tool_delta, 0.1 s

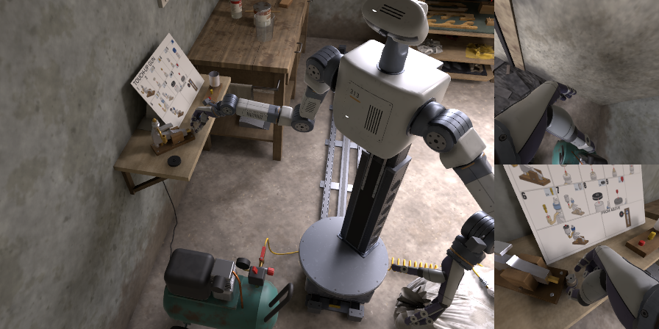R -281 1191 1319, -55 77 -33, -51 0 86, 21, tips 15 21 124, 15 72 125, 7 44 74, -10 40 66, -21 39 60. L 327 863 373, -88 47 10, -15 -46 87, 96, tips 15 12 123, 21 -106 124, 4 -106 125, -13 -107 122, -28 -104 102. Base. Camera 1215, -3 74 67, 100 3 0

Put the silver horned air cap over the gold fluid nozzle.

R500499507500500500499t500500500i500500500m500500500r500500500l500500500 L500500500 B500500500
